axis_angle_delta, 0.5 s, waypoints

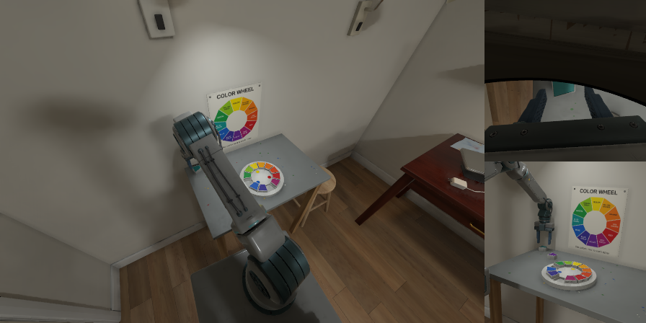R 687 88 57, 0 0 -100, 29 -96 0, 60. Base. Camera -3 119 750, 63 -28 -72, -40 -92 0

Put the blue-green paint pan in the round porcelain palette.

position: 0.3 0.4 -0.2; rotation: -0.03 -0.21 -0.98 2.1
base: 0.0 0.0 0.0
